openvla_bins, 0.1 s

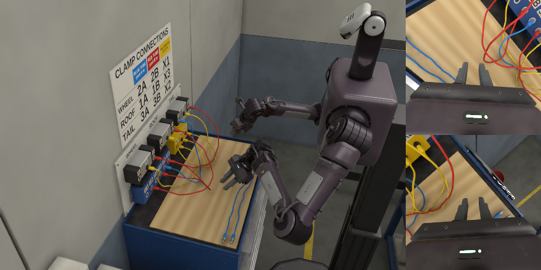R 153 -15 1671, -29 47 83, 81 -35 48, 24. L 88 195 1430, -60 66 45, -35 -73 59, 24. Base. Camera 1085, 0 -81 -58

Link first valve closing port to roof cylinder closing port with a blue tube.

135 132 131 128 138 135 55 128 138 119 124 118 118 57 128 128 128
